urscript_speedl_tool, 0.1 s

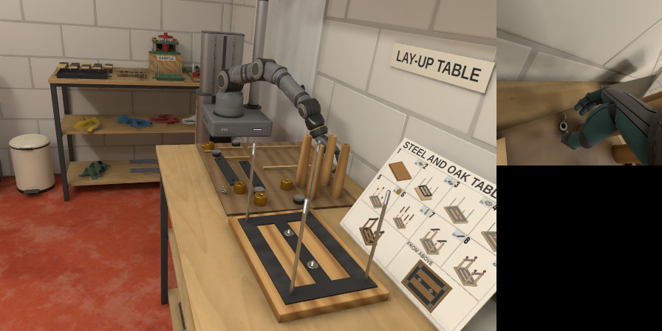R 330 518 1226, 0 100 0, 73 0 -68, 43, tips 13 11 104, 20 67 105, 5 68 105. Base. Camera 571, 4 40 92, 100 -9 0

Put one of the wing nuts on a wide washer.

speedl(in_tool([-0.002, 0.003, 0.065, 0.00, 0.00, 0.00]), a=5)
rq_move(118)
set_thumb([0.000, 0.000, 0.000])
set_index([0.000, 0.000, 0.000])
set_middle([0.000, 0.000, 0.000])
set_base([0.000, 0.000, 0.00])
